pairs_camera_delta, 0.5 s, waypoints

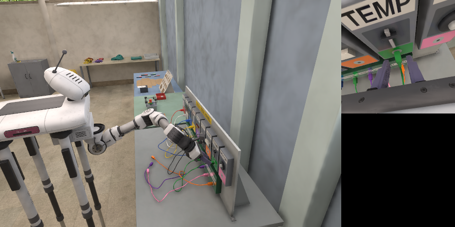R 185 233 1033, 73 59 35, 10 42 -90, 35. Base. Camera 879, -4 -91 -42

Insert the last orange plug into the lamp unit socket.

position x=-68 y=-35 z=+41 rotation rx=+3.7 ry=+16.6 rz=+27.4 grip=+5 | base forward=+0 left=+0 turn_left=+0.0
